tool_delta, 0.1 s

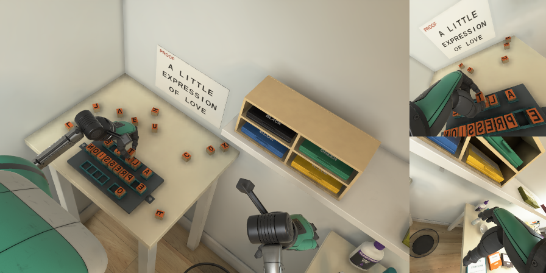R 276 786 354, 0 100 0, 88 0 47, 96, tips 15 -12 123, 21 106 124, 4 106 125, -13 107 122, -28 104 102. L -100 994 725, 18 98 -10, -48 -1 -88, 10, tips 15 -28 124, 15 -62 126, 7 -45 63, -10 -42 56, -22 -41 51. Base. Camera 1060, 10 77 63, 99 -13 0

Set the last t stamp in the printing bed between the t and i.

R500500500 L479504499497500517490t502487496i502514496m500500500r500498499l500500500 B500500500
